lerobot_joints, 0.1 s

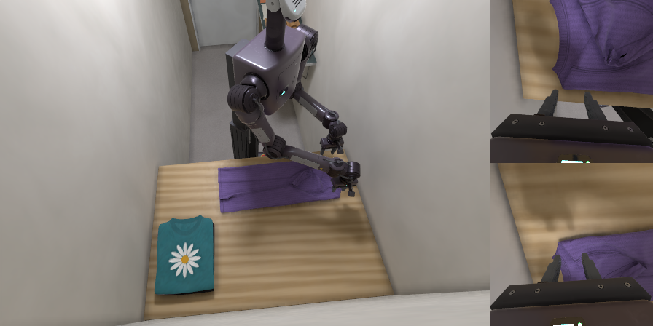R joints 23 -7 -16 65 -7 -89 72, 549 -66 883, 0 0 -100, -74 -67 0, 40. L joints -6 0 -16 101 -19 -94 -13, 396 101 882, 0 0 -100, -74 -67 0, 50. Torso joints 884. Base. Camera 504 -746 2075, -32 38 -87, 80 61 -3
{"right_j1.pos": 23.4, "right_j2.pos": -7.0, "right_j3.pos": -16.2, "right_j4.pos": 64.6, "right_j5.pos": -7.0, "right_j6.pos": -88.7, "right_j7.pos": 72.3, "right_grip.pos": 36, "left_j1.pos": -6.4, "left_j2.pos": 0.4, "left_j3.pos": -15.9, "left_j4.pos": 100.8, "left_j5.pos": -18.8, "left_j6.pos": -94.3, "left_j7.pos": -13.0, "left_grip.pos": 46, "t1.pos": 883.9, "forward.pos": 0.0, "left.pos": 0.0, "turn_left.pos": 0.0}

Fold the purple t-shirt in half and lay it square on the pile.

{"right_j1.pos": 23.4, "right_j2.pos": -6.9, "right_j3.pos": -16.1, "right_j4.pos": 65.1, "right_j5.pos": -7.9, "right_j6.pos": -89.2, "right_j7.pos": 73.0, "right_grip.pos": 36, "left_j1.pos": -6.4, "left_j2.pos": 0.3, "left_j3.pos": -15.8, "left_j4.pos": 101.0, "left_j5.pos": -18.6, "left_j6.pos": -94.7, "left_j7.pos": -13.4, "left_grip.pos": 46, "t1.pos": 857.3, "forward.pos": 0.0, "left.pos": 0.0, "turn_left.pos": 0.0}
